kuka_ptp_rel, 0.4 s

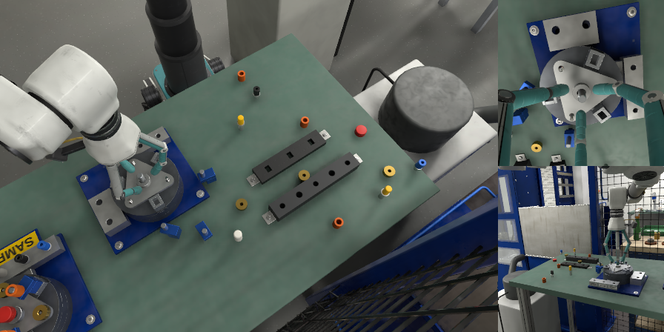R joints 83 48 -99 77 -91 76 64, 582 -272 99, -1 0 -100, -83 56 1, 38, tips 0 -26 199, 22 13 199, -22 13 199. Torso joints 485. Base. Camera 918 -209 742, -36 19 -91, 48 88 -1

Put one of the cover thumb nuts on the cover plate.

PTP_REL {A1 0.14, A2 -7.13, A3 1.04, A4 -6.53, A5 0.41, A6 1.34, A7 -23.25}
GRIP(38.5)
